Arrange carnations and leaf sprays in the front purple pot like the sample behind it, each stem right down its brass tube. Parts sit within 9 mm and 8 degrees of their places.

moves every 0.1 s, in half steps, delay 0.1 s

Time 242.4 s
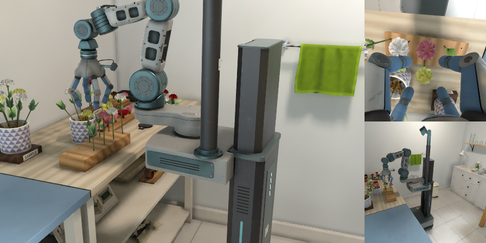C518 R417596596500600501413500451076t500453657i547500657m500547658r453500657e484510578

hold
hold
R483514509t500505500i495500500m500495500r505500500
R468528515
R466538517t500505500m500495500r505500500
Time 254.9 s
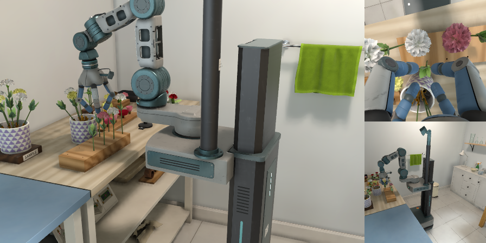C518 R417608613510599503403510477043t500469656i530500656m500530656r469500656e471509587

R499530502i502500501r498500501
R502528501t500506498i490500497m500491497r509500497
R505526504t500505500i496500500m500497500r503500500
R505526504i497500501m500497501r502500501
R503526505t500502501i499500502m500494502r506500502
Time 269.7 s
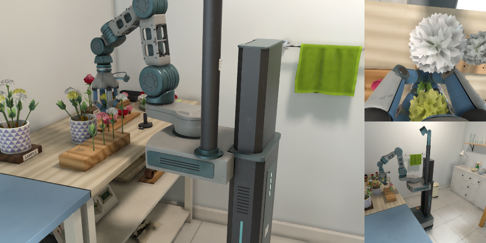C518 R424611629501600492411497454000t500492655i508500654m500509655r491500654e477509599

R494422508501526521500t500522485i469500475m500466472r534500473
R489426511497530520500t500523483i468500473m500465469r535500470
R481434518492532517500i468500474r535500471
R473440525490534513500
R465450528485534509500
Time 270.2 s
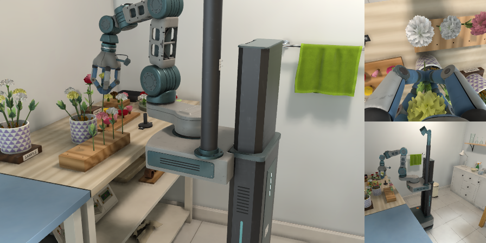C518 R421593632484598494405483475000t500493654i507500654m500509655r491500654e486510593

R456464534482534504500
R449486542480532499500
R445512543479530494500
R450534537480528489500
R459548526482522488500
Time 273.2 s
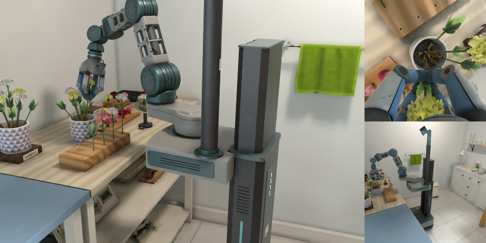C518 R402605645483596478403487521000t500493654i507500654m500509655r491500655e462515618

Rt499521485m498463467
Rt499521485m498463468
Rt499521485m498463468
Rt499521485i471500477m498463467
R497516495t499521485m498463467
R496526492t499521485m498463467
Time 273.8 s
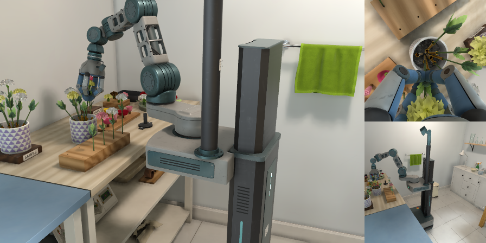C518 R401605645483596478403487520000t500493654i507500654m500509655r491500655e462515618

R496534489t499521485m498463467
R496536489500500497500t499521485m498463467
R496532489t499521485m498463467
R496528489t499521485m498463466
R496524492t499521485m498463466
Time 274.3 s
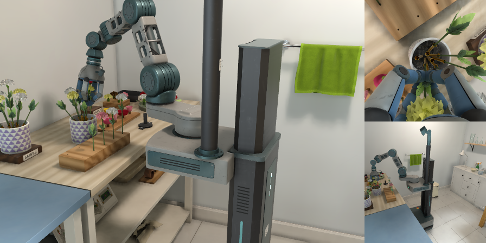C518 R401611643484596478403488520000t500493654i507500654m500509655r491500655e460516618

Rt500522484i467500472m500465471r535500471
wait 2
R497514495t500511493i482500488m500481487r520500487
R498510496t500499500i501500500m500499500r501500500
R498506496t500498500i502500500m500502500r498500500
R498502499t500499500i501500500m500500499r500500499
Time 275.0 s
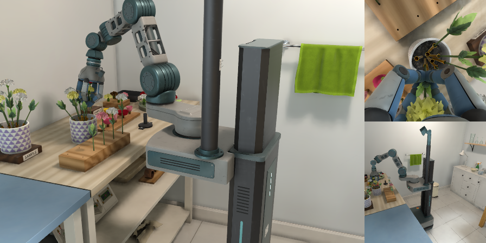C518 R401611643484596478403488520000t500492654i508500654m500510655r489500655e460516618

R500498500t500498500i502500500m500502499r498500499
R500492503t500499500i501500500m500500499r500500499
R502480507t500484502i517500502m500515501r485500501
R504468508t500489502i511500502m500510502r490500502
R507460511t500480502i521500502m500520502r481500502
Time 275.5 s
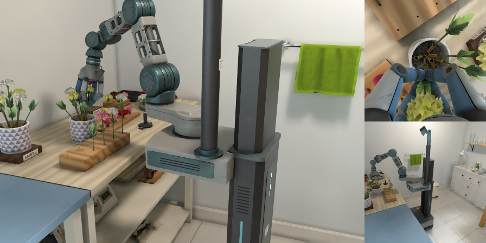C518 R401610643484596478403489520009t500486655i513500655m500514655r485500655e460516618

R506456512t500492501i509500501m500508501r493500501
R506456515t500484501i517500501m500516501r484500501
R506454515t500487501i514500501m500513501r487500501
R504452514
R505448509503498502500m500506500r494500500
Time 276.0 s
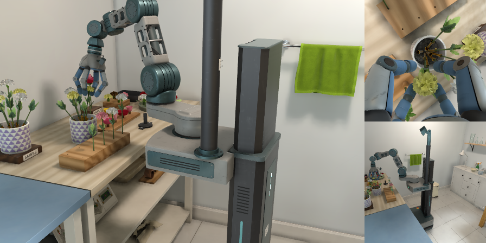C518 R402598647484596478403489520056t500462657i537500657m500537657r463500658e463515618

R509440495512494507500
R515434474520490511500t500495500i505500500m500505500r495500500
R525444446525486510500t500495500i506500500m500505500r495500500
R536462429529484508500
R548480420530482504500e578494373
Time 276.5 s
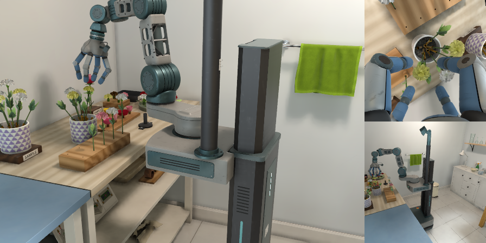C518 R407582641478597492403479510073t500454658i546500658m500546658r454500658e477509599

R556490419528480500500
R560498420526476493500m500501500
R565502421523474487500
R566506422518474484500
R570510425512476481500
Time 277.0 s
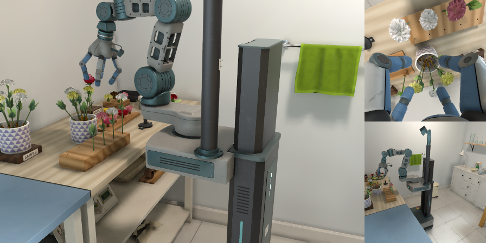C518 R420580622480597509403481487075t500453658i548500658m500547658r453500658e494513578

R569512429505476478500
R565514437499478476500
R552518450496482479500
R540520463495488483500
R522514479496494489500
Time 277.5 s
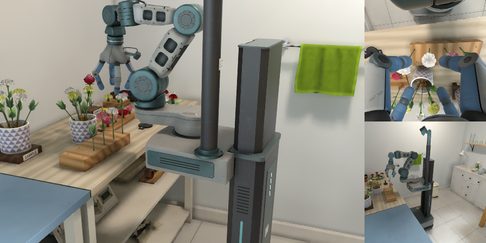C518 R439584605494599511406498466075t500453658i548500658m500547658r453500658e508521570

R506506492498498493500
hold
hold
hold
R487520507497500495500t500504499i495500499m500495499r506500499
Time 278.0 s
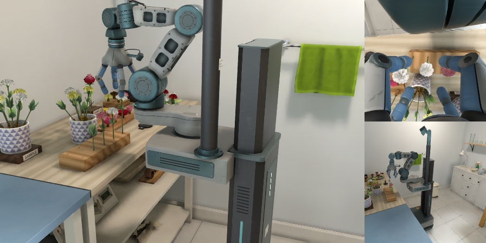C518 R440586603498600509406501465075t500453658i548500658m500547658r453500658e507521570

R474544513494500488500t500514497i479500495m500480495r521500495
R467560520491500483500t500505499i492500498m500492498r508500498
R467564520491500480500t500515496i478500493m500478493r522500493
R472560516491500483500t500495501i507500502m500507502r491500502
R480552512493500489500t500494502
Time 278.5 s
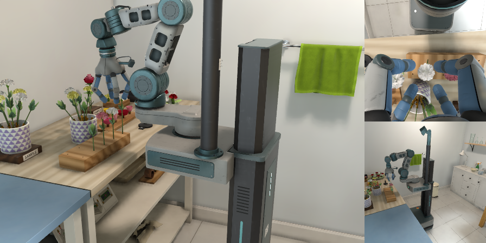C518 R435597606510599504407511464050t500464655i533500654m500533654r468500655e491512576

R492540507i513500504m500513504r486500504
R499530502
R500526500500500500500
R500526500t500501500i499500500m500499500r501500500
R500526500t500504499i493500499m500494499r507500499
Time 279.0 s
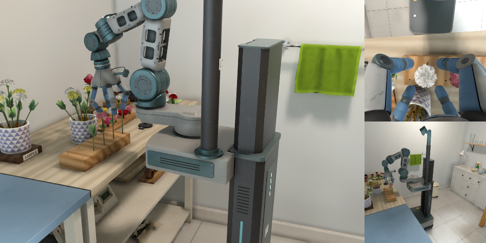C518 R432607607516599501408515464065t500458657i542500657m500542657r458500658e480510580

R502526501t500505500i496500500m500496500r505500500
R502526501t500502500i498500500m500498500r503500500
R503526502t500509498i486500496m500486496r514500496
R503526502t500504500i496500500m500497500r504500500
R502526501t500509501i492500501m500493501r508500501
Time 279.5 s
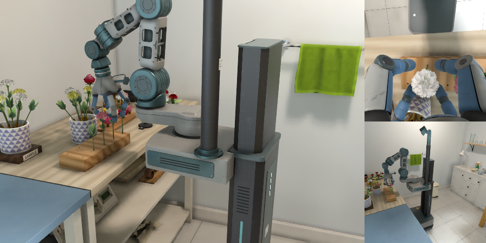C518 R433614607516599501408515464053t500464657i535500657m500535656r465500657e476509582

R500526500t500502501i500500502m500500502r501500502
R500524500t500508500i493500501m500493501r508500501
R498524499t500512500i489500500m500489500r512500500
R497524498i488500500m500489500r512500500
R497516498t500505500i495500500m500493500r506500500
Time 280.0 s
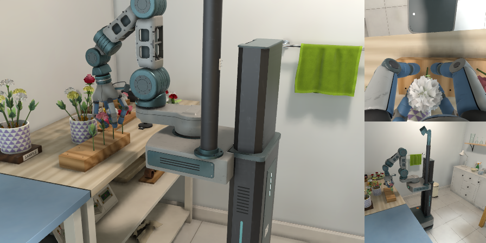C518 R433622608516599501408515464027t500478658i523500658m500524657r478500658e470509585

Rt500504500i495500500m500495500r503500500
Rt500503499i495500498m500496498r505500498
Rt500510496i486500493m500487494r515500493
Rt500505500i496500500m500496500r505500500
hold
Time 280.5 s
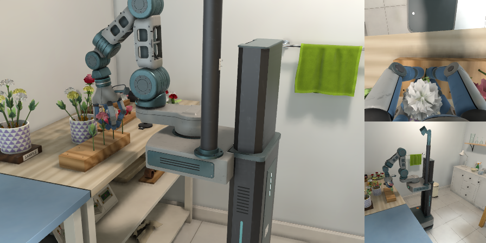C518 R432623607516599501408515464007t500487655i512500654m500513655r490500655e470509585

Rt500502502i506500503m500500503r495500503
Rt500505500i505500501m500497501r496500501
Rt500506499m500496500
Rt500506500m500495500
Rt500502499i497500499m500497499r504500499
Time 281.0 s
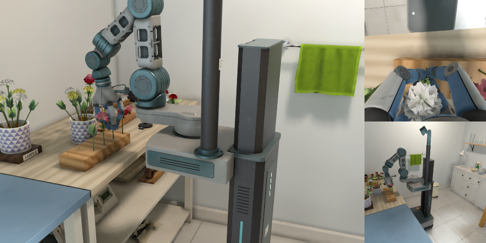C518 R432623607516599501408515464003t500491658i517500657m500512658r485500658e470509585

Rt500513492i480500490m500480488r521500489
Rt500523483i466500477m500466473r535500475
Rt500528478i462500469m500460464r540500466
Rt500525481i470500476m500463469r531500475
Rt500522484i474500480m500466473r528500478
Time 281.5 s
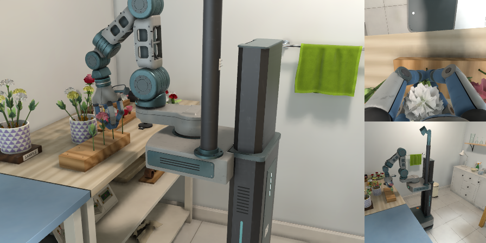C518 R432623607515599501408515464000t500494656i509500654m500510656r492500655e470509585

hold
Rt500523483i473500479m500464471r529500477
Rt500524483i472500478m500463470
R501490498t500524482i471500477m500463468r531500475
R500470500t500525481i470500476m500462468r531500474
R500448500i470500475m500462467r532500474
R500430500500498500500t500526481i469500475r533500473
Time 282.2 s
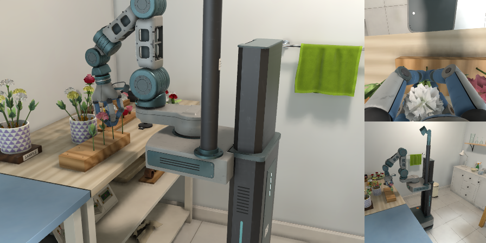C518 R432619607515599501408514464000t500494656i508500654m500510656r492500655e472509584

R498416503502492504500e555508472
R494406508504482508500
R488406516504474511500m500461466
R480414525504470514500
R473428535506468515500
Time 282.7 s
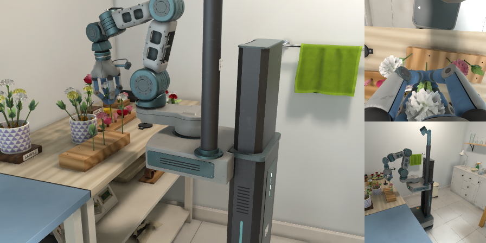C518 R429594611506600506414508449000t500494656i508500654m500510656r492500655e489512578

R465442541506468515500
R458458551506468515500
R451476558508468516500
R449498562508468516500
R447520560506470515500
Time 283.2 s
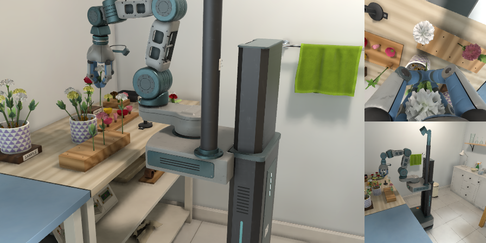C518 R418585624490599511432501426000t500494656i508500654m500510656r492500655e488511584

R452536554506474512500
R462542541504482511500
R477536523504488508500
R490518510t500525481m500460465r532501474
hold
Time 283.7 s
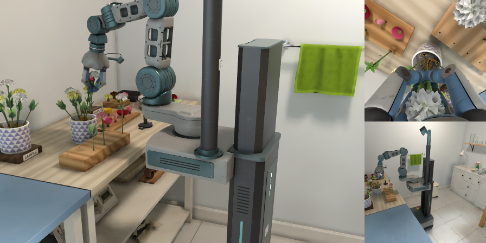C518 R409593633481597512444499417000t500494656i508500654m500510656r492500655e482509591

hold
hold
R493518492
R487534484
R484538485
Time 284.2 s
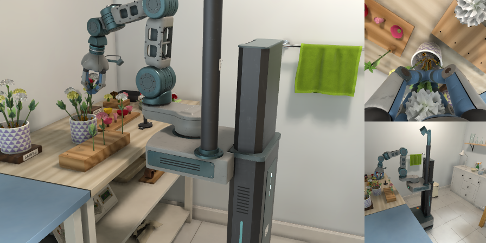C518 R408596632481597512444499417000t500494656i508500654m500510656r492500655e480509591

R489534491
R493524499
R494518501
R497512500
R497508500
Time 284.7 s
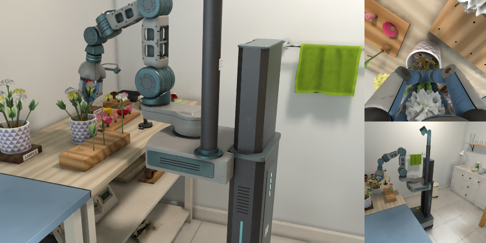C518 R406603630481597512444499417000t500494656i508500654m500510657r492500655e477509592

R497506500
R494508501
R494512501i470501475m500460463r532501474
R497514500
R507516498
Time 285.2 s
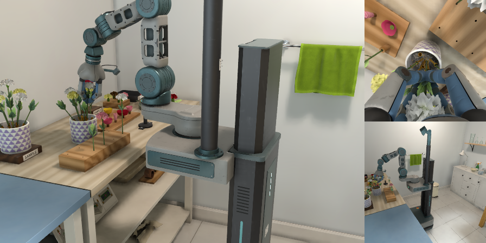C518 R405604630480597512444499417000t500494655i508500653m500510657r492500655e475509592

R511518496t500524482i470501476r532501475
R508518496i470501476r532501475
R503518500i470501476r531501475
R499518502i470501475m499459463r531501474
R498520503i470501475m499459463r531501474
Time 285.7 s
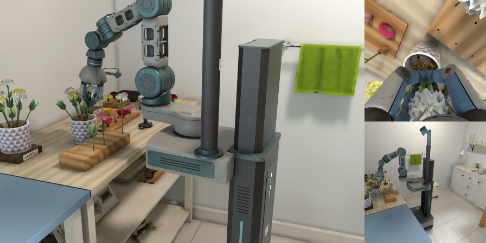C518 R406607630480597512444499417000t500494655i508500653m500510656r492500655e476509592

Ri470501475m499459463r531501475
Ri470501475m499459463r531502475
Ri470502475m499459463r531502475
Ri470502475m499459463r531502475
Ri470502475r531502475
R500510500i470502475m499459462r531502475
R497516500i470502475m499459462r531502475
R496522502i470502475m499459462r531502475
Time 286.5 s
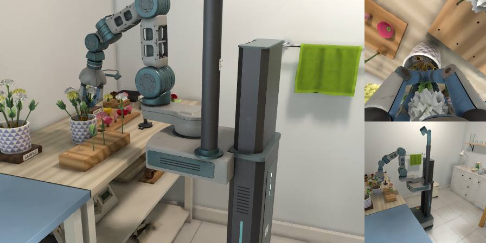C518 R406609630480597512444499417000t500494655i508500653m500510656r492500654e474509593

R496524502i470502475m499459462r531502475
R496520502i470502475m499459462r531502475
R497518500i470502475m499459462r531502475
R499516502t500524483i470502476m499459462r531502476
Ri470502476m499459462r531502476
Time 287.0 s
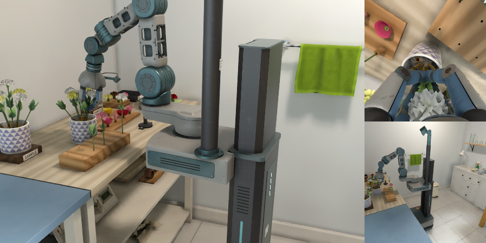C518 R405611631480597512444499417000t500494655i508500653m500510656r492500654e472509594

Rt500525481i469500473m500461467r534500471
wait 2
R498512499t500513492i483500489m500478486r519500488
R500508500t500499500i500500501m500499500r499500500
R501506498t500497500i502500500m500502500r498500500
R501502498t500499500i501500500m500500499
R501498498t500498500i502500499m500502499r498500500
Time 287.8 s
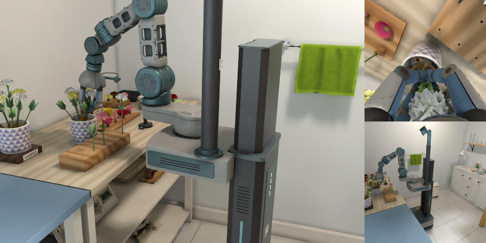C518 R405611631480597512444499417001t500492656i510500654m500512657r490500655e472509594

R503492500t500499500i501500500m500500499r500500499
R507480498t500483501i517500502m500514500r485500501
R508468496t500489501i511500502m500507500r490500501
R512458494t500481501i523500502m500517501r481500502
R512454494t500493501i510500502m500507501r491500502
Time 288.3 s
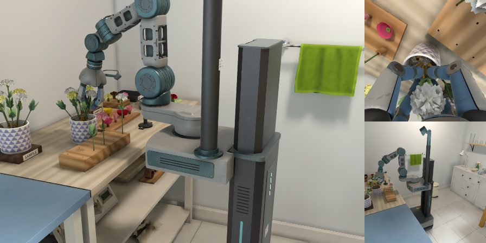C518 R407606630480597512444499417024t500479657i523500656m500522657r479500656e477509592

R514454496t500484500i518500501m500517500r482500501
R514454496t500486500i513500500m500515500r486500500
R514450496500498500500t500488500i509500500
R518448494500496500500t500496500i502500500m500505500r496500500
R539450490501490498500t500493500i505500500m500507500r493500500
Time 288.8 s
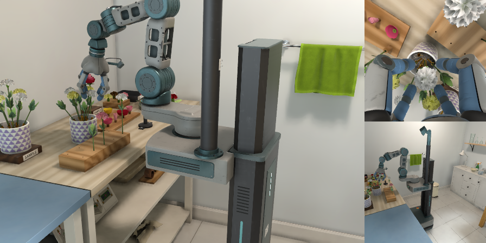C518 R410593628480597512445499417064t500459657i542500657m500541657r459500657e486510588

R562454486504484495500i505500500
R585466480499480492500
R596482479494480488500e563526468
R597492480490484484500r499500500
R592498481488490483500
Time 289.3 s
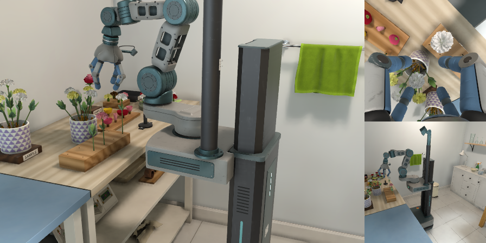C518 R427584624483598510457501410076t500453657i547500657m500547657r453500657e500515582

R576506484487496484500
R559512490487500487500
R532510495
hold
R501502498
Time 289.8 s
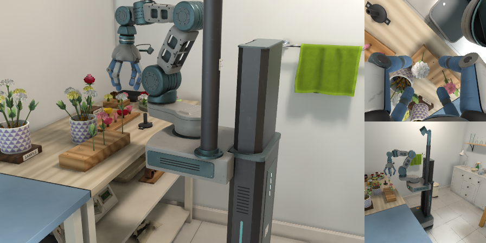C518 R445586621493600500460497408076t500453657i547500657m500547657r453500657e507518578

hold
hold
R482512506492498491500t500505500i495500500m500495500r504500500
R466528511485498480500
R463540514483500476500t500502499i496500499m500496499
R475540509486500479500t500511497i482500495m500482495r518500495
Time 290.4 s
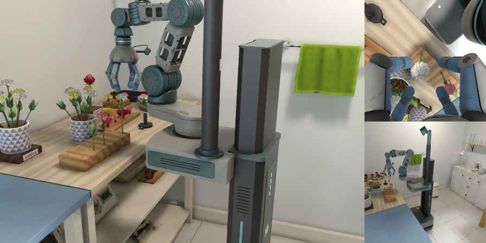C518 R441590622503600493461494408068t500457657i543500657m500544657r456500657e495512587

R489534504491500488500t500505499i493500498m500492498r507500498
R496528502t500511498i484500496m500484496r516500496
R500526500t500494502i509500503m500509503r492500503
R502526497t500496502i508500503m500508503r493500503
R502526497t500495502r491500503
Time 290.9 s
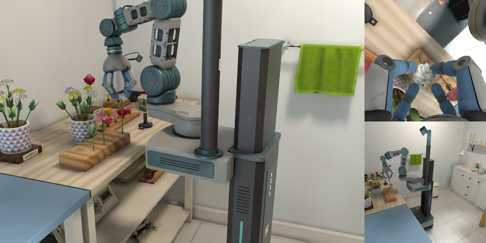C518 R439597623510599487460492409047t500465655i531500654m500531655r469500655e488510592

R502524497t500504501i499500501m500499501r501500501
R501524498t500503499i495500499m500495499r505500499
R501526498t500511496i482500494m500482494r519500494
R500528500t500505500i496500500m500495500r505500500
R500526500t500508502i494500502m500494502r506500502
